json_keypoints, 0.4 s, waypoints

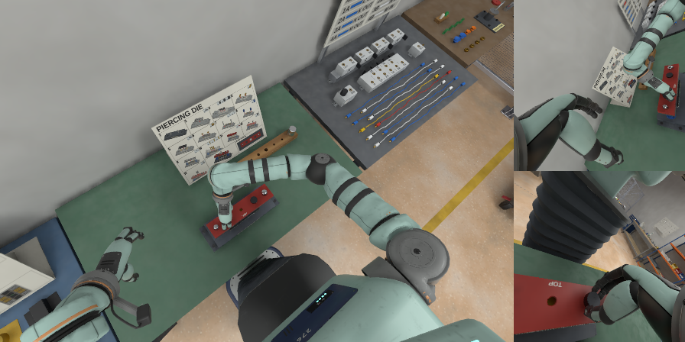R 382 5 991, 1 -1 -100, -80 60 -1, 21, tips 13 22 105, 20 56 105, 5 54 105. L 380 225 1290, 0 0 -100, -87 50 0, 66, tips 12 0 104, 20 -79 105, 5 -79 105. Base. Camera 244 64 1844, 24 -27 -93, -60 -80 8
{"right": {"points": [381.4, 5.8, 1111.2, 398.5, -7.7, 991.4, 365.9, 17.0, 990.9], "thumb": [12.8, 21.6, 104.5], "index": [20.0, 56.0, 104.9], "middle": [4.9, 54.2, 104.8]}, "left": {"points": [380.2, 224.9, 1409.7, 343.1, 246.7, 1289.7, 417.5, 203.8, 1289.6], "thumb": [12.5, 0.0, 104.1], "index": [19.9, -78.5, 105.5], "middle": [5.4, -78.5, 105.3]}, "base": [0.0, 0.0, 0.000]}

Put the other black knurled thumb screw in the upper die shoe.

{"right": {"points": [382.0, 3.8, 1110.8, 385.9, -16.4, 990.8, 378.6, 24.3, 990.8], "thumb": [12.9, 20.6, 104.5], "index": [19.9, 56.9, 104.8], "middle": [4.9, 55.6, 104.9]}, "left": {"points": [380.1, 223.5, 1410.0, 343.1, 245.4, 1290.0, 417.3, 202.7, 1289.9], "thumb": [12.4, 0.3, 104.1], "index": [19.9, -78.8, 105.4], "middle": [5.4, -79.1, 105.3]}}
